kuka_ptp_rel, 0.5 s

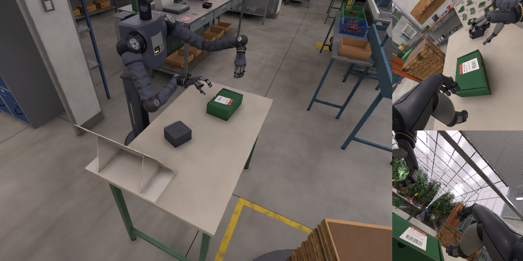R joints 33 21 -88 114 -66 -98 85, 476 -32 961, 87 -14 -47, 46 -7 88, 64, tips 15 7 124, 23 86 126, 6 86 125, -10 40 66, -21 39 59. L joints 52 31 -28 77 76 -92 -49, 600 209 982, 0 0 -100, -27 96 0, 50, tips 15 -14 124, 21 -80 126, 4 -80 126, -12 -80 122, -28 -82 109. Torso joints 721. Base. Camera 851 -1203 1721, -26 69 -68, 92 38 4

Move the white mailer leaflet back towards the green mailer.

R: PTP_REL {A1 0.01, A2 -0.05, A3 -0.01, A4 -0.04, A5 0.00, A6 -0.01, A7 -0.03}
R: GRIP(96.0)
R: SET_thumb({thumb_x -0.4, thumb_y -19.3, thumb_z -1.4})
R: SET_index({index_x -2.1, index_y 17.4, index_z -0.4})
R: SET_middle({middle_x -2.2, middle_y 19.7, middle_z 0.3})
R: SET_ring({ring_x -2.7, ring_y 52.2, ring_z 58.4})
R: SET_little({little_x -3.4, little_y 32.6, little_z 50.4})
L: PTP_REL {A1 -0.02, A2 0.03, A3 0.03, A4 -0.02, A5 0.03, A6 0.00, A7 -0.05}
L: GRIP(50.4)
